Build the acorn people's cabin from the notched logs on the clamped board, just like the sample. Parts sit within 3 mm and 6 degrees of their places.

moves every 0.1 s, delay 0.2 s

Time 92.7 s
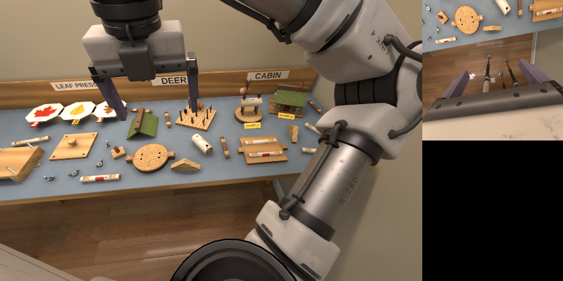C547 R478549312501600506598498517110e558531304

hold
R500498500
R500492500e500492500
R500483500e500483500
R500476500e500477500
R500472500e499475499
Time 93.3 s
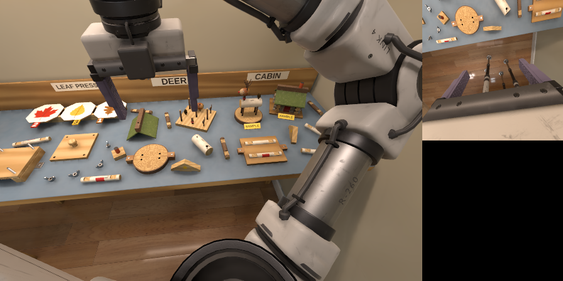C547 R478549312501600506598498517110e558531304

R500475500e499476499
R500477500e500478500
R500479500e500479500
R500480500e500479500
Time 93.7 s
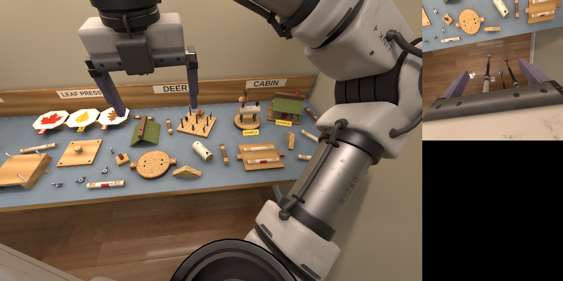C547 R478548312501600506598498517110e558530304

R500480500e500479500
R500481500e501479500
R500485500e502481501
R500492500
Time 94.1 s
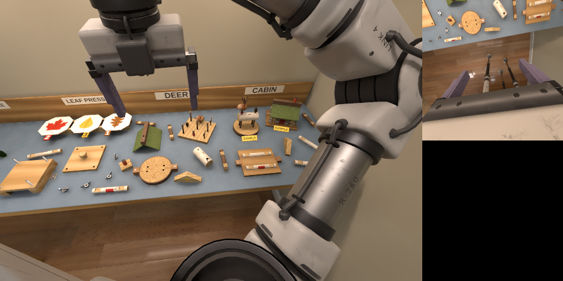C547 R478548312501600506598498517110e558530304

R500498500
hold
hold
hold
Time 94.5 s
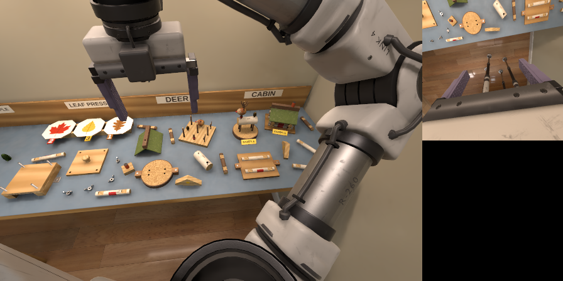C547 R478550312501600506598498517110e558531304

hold
B502505504
B506513512
B510523521
B512531528
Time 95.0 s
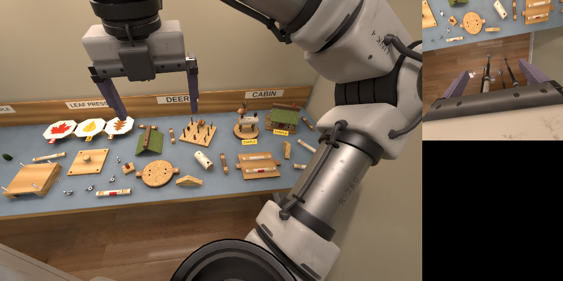C547 R478549312501600506598498517110e557531305

B514535532
B514535532
B513531528
B510523521
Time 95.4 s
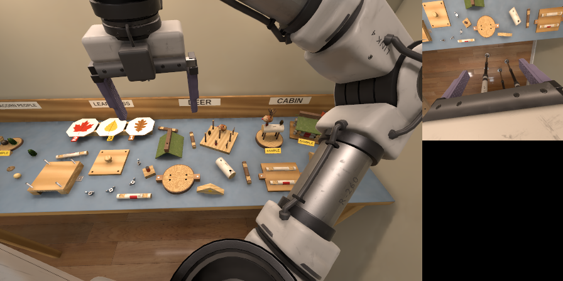C547 R478549312501600506598498517110e558531304

B506513513
hold
hold
hold
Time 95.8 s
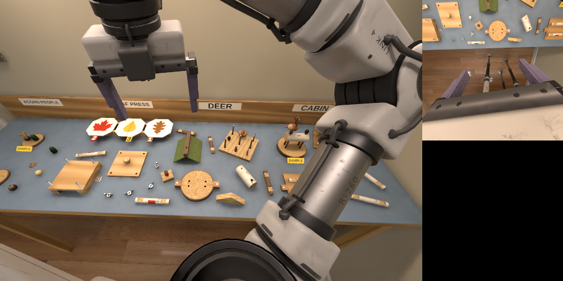C547 R478550312502600506598498517110e558531304

hold
hold
hold
hold
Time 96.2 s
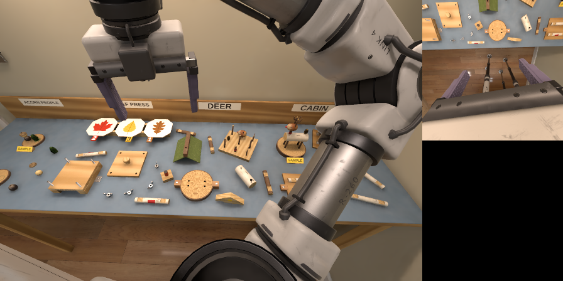C547 R478549312501600506598498517110e558531304

R499500506500500500460
R498500515500499500500
R497501529501497500500
R497502540502495501500
R496504550503492501500
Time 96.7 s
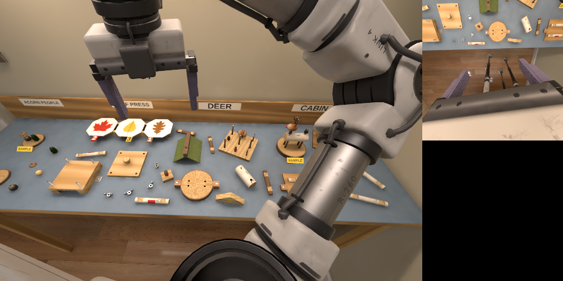C547 R478549316501600506598498518102e557532306

R495506555505488501500e491510514
R494509558506486502500e493506510
R494511557506485502500
R495514556505485503500
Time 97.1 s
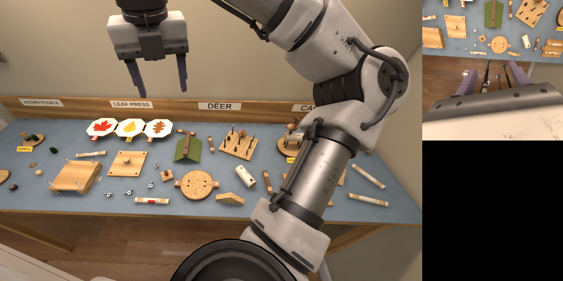C547 R476551334499600509596498529070e554535311

R495518556505485503500
R495522555506485503500
R494525552506485503500
R495528550505485503500
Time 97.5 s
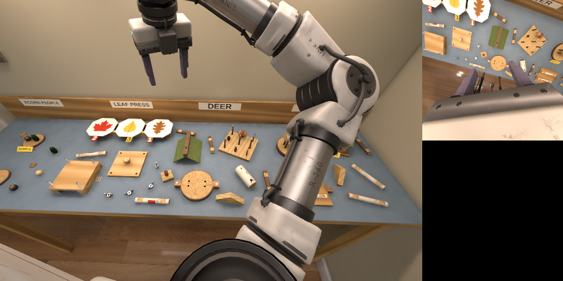C547 R473558360492599515586499551070e550544318

R495532547505485504500
R496537544505485504500
R496541540504485504500
R497544536504485504500
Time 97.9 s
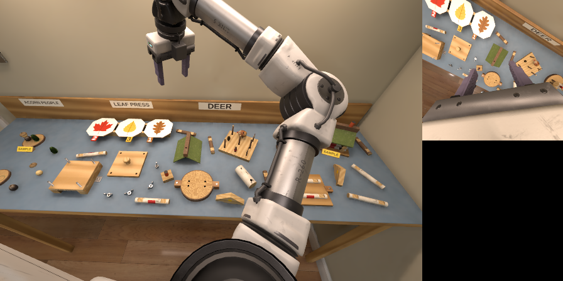C547 R471570379484597519574499568070e548554324

R497547532504485504500e498537509
R497549528504486505500
R497551523503486505500
R499553519503486505500
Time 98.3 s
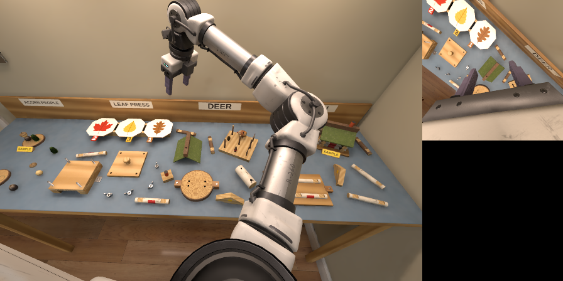C547 R470588394475595518557499582070e547568327

R499554515503486504500
R500555511502486504500
R499554508502487504500
R500549505501491504500
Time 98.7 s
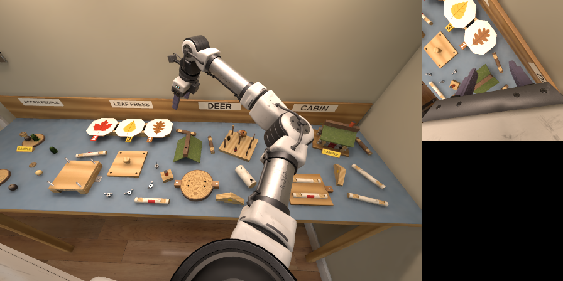C547 R469607401466593516542500591070e547579328

R500542503501494502500
R500530502500497501500
R499518501
R500508500
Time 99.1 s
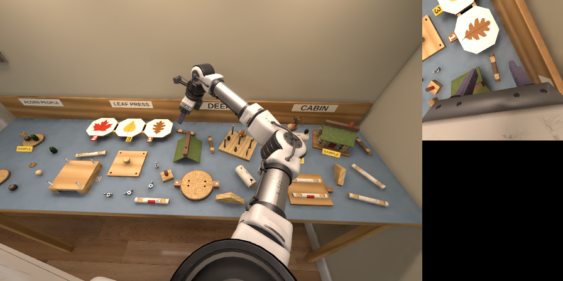C547 R469628403459591512528500596070e547592326

hold
hold
hold
R500507499500500500461
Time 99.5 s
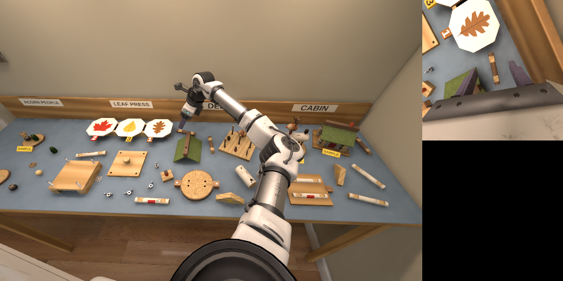C547 R469633403459590512528500596070e547594326

R500515498
R501524498500499500500
R501527498
R500527499
R500522500
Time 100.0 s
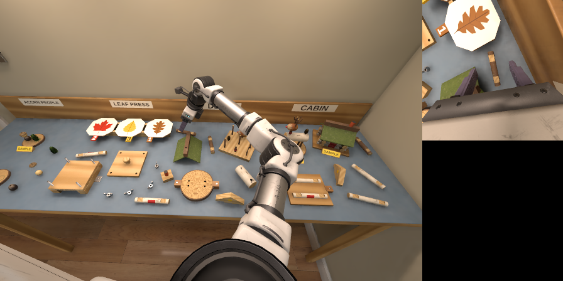C547 R469640403459590511527500596057e548599325

R500517500e498512497
R501511500
R500506500
hold
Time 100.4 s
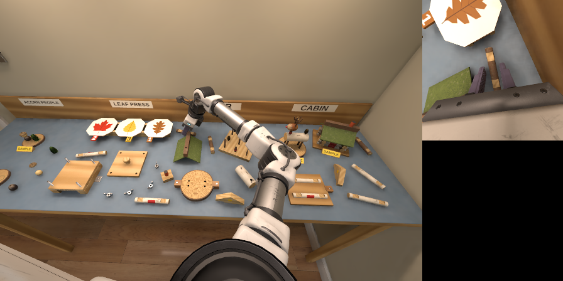C547 R469648402459590511527500596031e547603324

hold
R500500500500500500478
hold
hold
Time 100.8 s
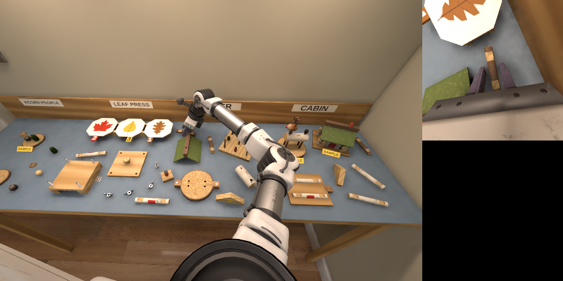C547 R469649402459590511527500596031e547604324

hold
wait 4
R501493500
R502484499
R510473494500502500500
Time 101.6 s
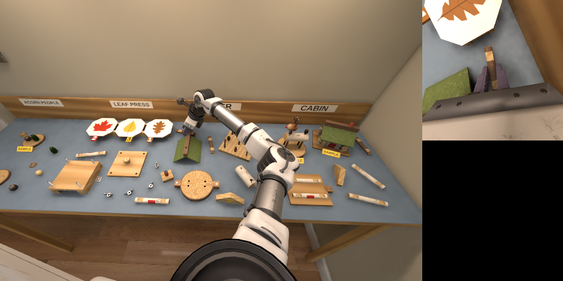C547 R469649402459590511527500596016e547603324

R519466488500505500500
R532466482500508500500
R541472477500512500500
R547480473500514500500
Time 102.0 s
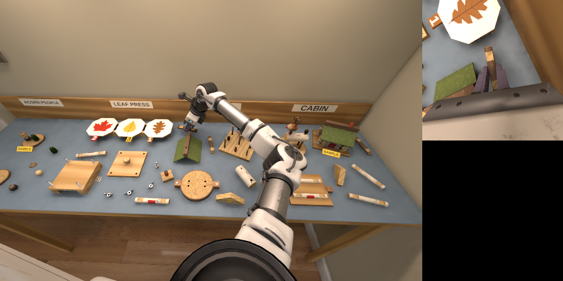C547 R474638399459590514531500595016e555598320

R549484471500515500500
R550488471499516500500e537504460
R551491471499516500500
R551494471499516500500
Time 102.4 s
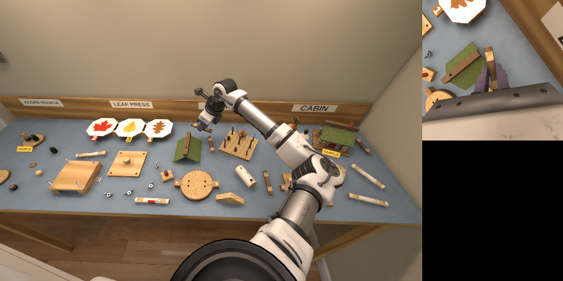C547 R491630390462590521547499588016e569598309

R552495470500516500500
R552496470500516500500
R552497470499516500500
R552498471499517500500e517507452
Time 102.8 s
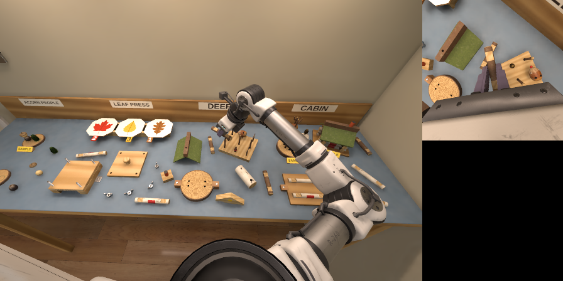C547 R515627376469590530569499573016e585600286

R552499470500517500500
R552500470500516500500
R552501470499516500500
R552501470499516500500
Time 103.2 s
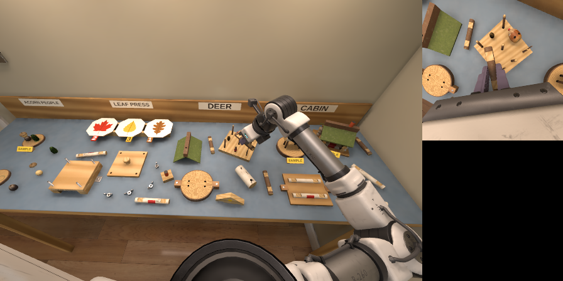C547 R534626365476590536582500557016e590602270

R552501470500516500500
R552502470500517500500
R552504470499517499500e497506457
R552506470499516499500e494508460
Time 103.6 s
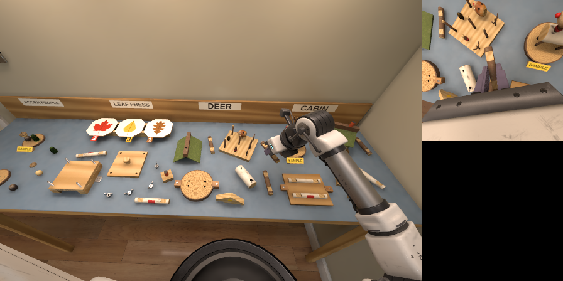C547 R558626352485590541594500533016e593605245

R552507470500516500500
R552510470500516500500
R549514470500514500500
R542519475499510500500
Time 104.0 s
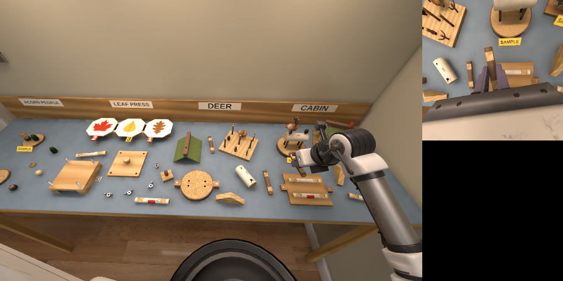C547 R580629339495590543599500510016e589608228

R533523481499507500500
R519521489
R508516495500501499500
R502509499
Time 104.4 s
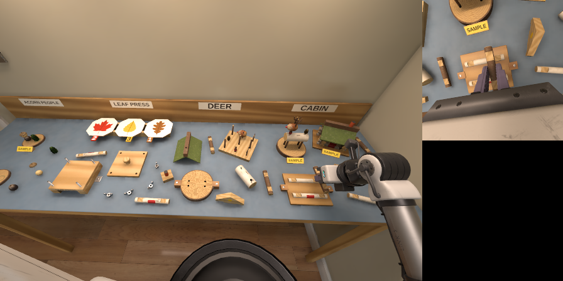C547 R596637330501591543600501497016e585612219

hold
hold
hold
R499501501
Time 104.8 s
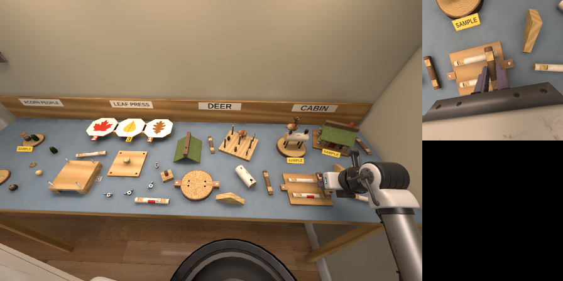C547 R597640330502590543600500497016e585613219

R499503502
R500504502
R500505502
R500506502500499500500
R499506502
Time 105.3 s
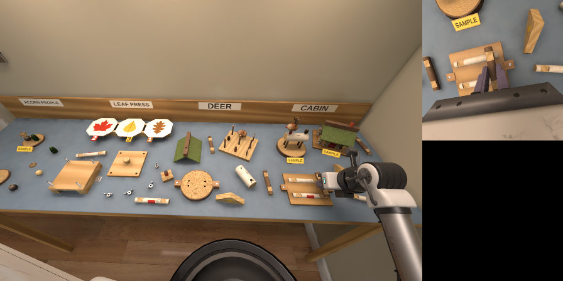C547 R597641330502590543600500497016e585613219

R500506501
R500506500
R500506500
R500506500
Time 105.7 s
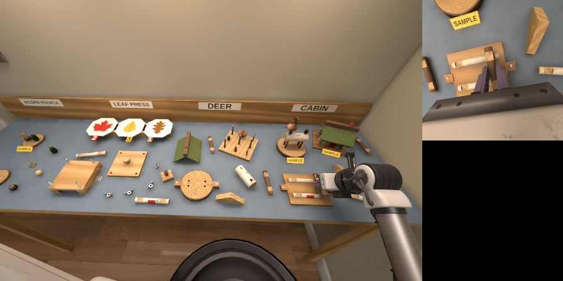C547 R596644331501590543600500498016e584614220

R500505500
R500505500
R500503500500500500510
hold
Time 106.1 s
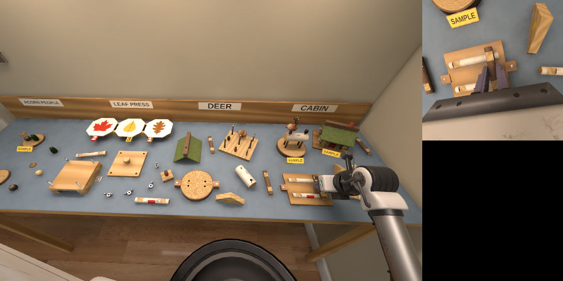C547 R596646331501590543600500498016e584615219

R500500500
hold
hold
hold
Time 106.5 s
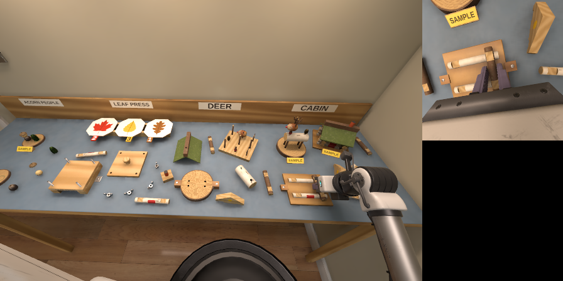C547 R596647331501590543600500498026e584616219

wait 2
R500494500
R499486500
R497474502
R493466505500500500505e509486508
R480466511500499500500
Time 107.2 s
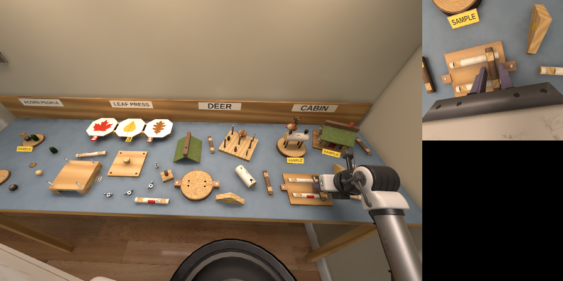C547 R596644331501590543600500498026e584614219

R467472519
R457480524500498500500
R452486527500497501500
R450491528500497501500
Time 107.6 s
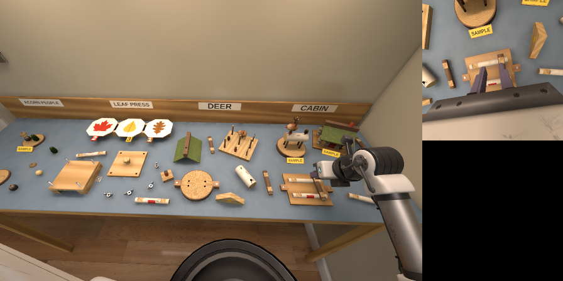C547 R586630336501590543600500499031e590607228

R450493528500497500500
R449495528500497500500e505495544
R449497528500497500500e502496547
R449498529499497500500e500495550
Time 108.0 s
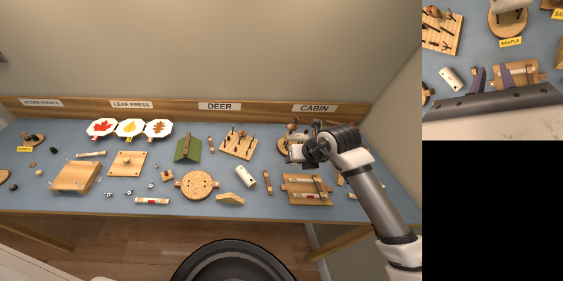C547 R568627346499591542600500502031e592605240

R449499528499497500500
R449500528500497500500
R450500528500497500500
R450501528500496501500
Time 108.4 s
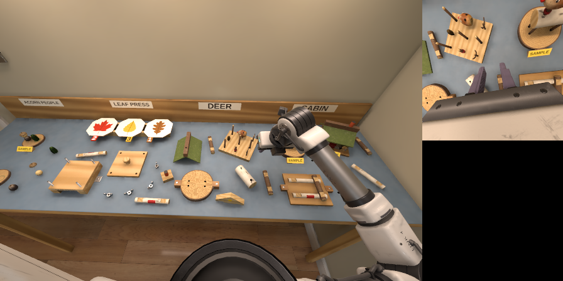C547 R547626358498591541600500507031e592602260

R450502528500497500500
R449504528500497500500
R449506528500497500500
R451509527500497500500e473502545
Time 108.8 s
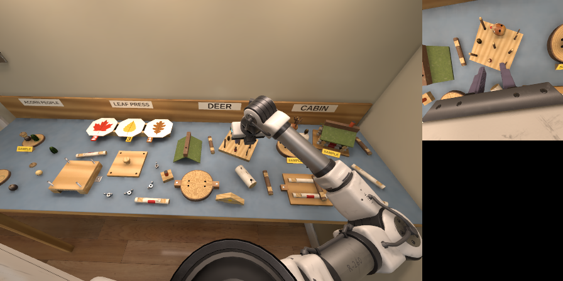C547 R524626370496591540599500511031e585598287

R454512525500497500500
R463519520
R475524514
R488522507
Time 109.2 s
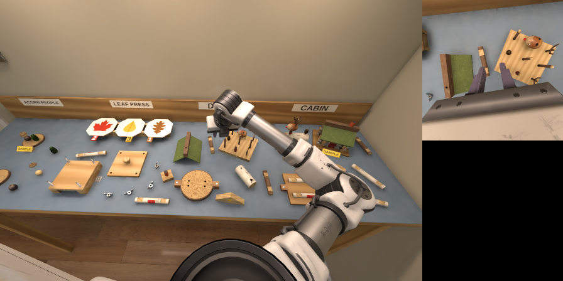C547 R504630381494592540599500516031e574599303

R497516502
R500508500
hold
hold
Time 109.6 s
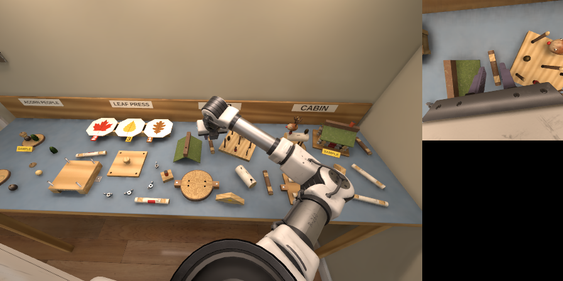C547 R499638384494592540599500516031e572602305

hold
R500508499
R501516499500499500500
R501521500
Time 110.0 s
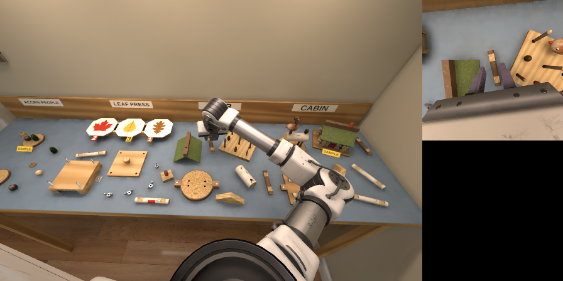C547 R499640384494591540599500516031e572603304

R501520500
R500517500
R500512500
R500506500
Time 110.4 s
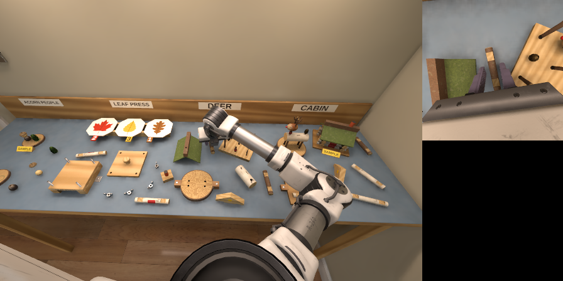C547 R499648383493591540599500517031e572607303

hold
hold
R500500500500500500478
hold
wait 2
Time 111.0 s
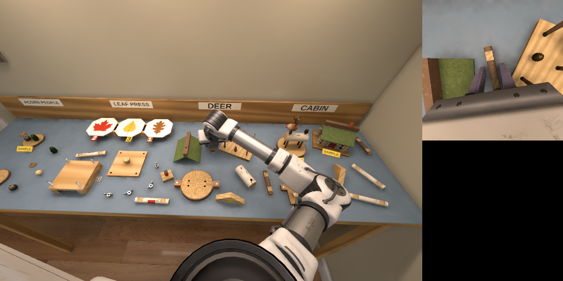C547 R499649383493591540599500517031e572607302

hold
hold
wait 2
R500494500
R500486500
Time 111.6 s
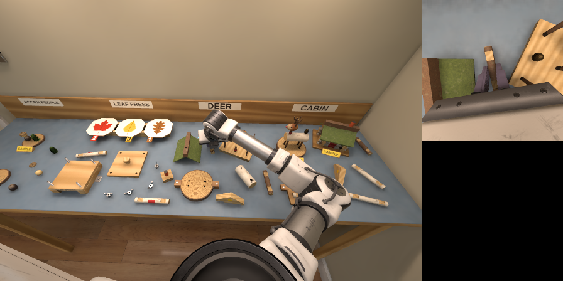C547 R499649383493591540599500517016e572607302

R501473499
R505464497
R515462490500501500500
R526465482500502501500
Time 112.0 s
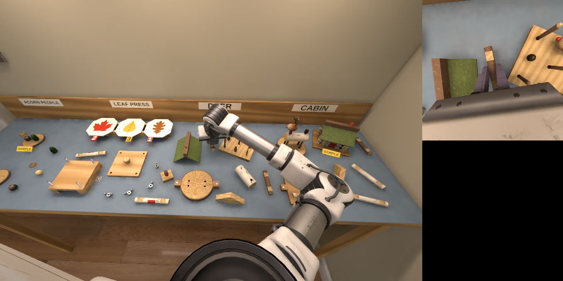C547 R500642383493591540599500517016e572605303

R536473475500503500500
R541481471500503500500
R544488470499503500500e523503458
R546491469499503500500
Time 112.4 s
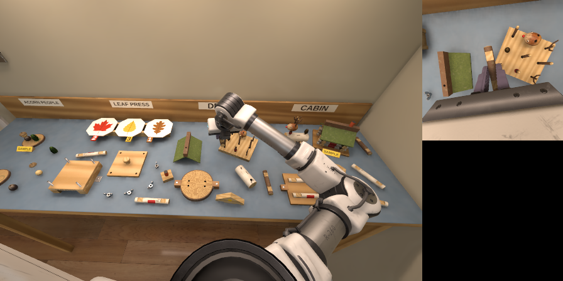C547 R514628374495591541599500513016e582598292

R546495468499503500500
R546497468500504500500
R546499468500504500500
R547500469500503500500
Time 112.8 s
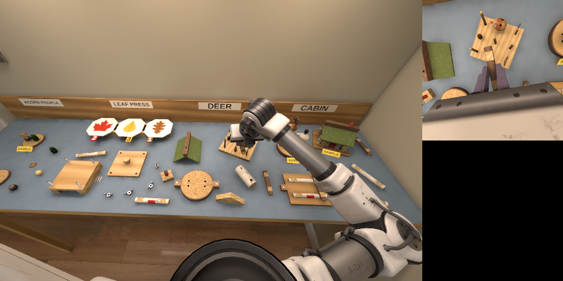C547 R533625361496591541600500508016e590601272

R547502468499503500500
R546503468499504500500
R546506468500504500500
R546509469500503499500e493514450
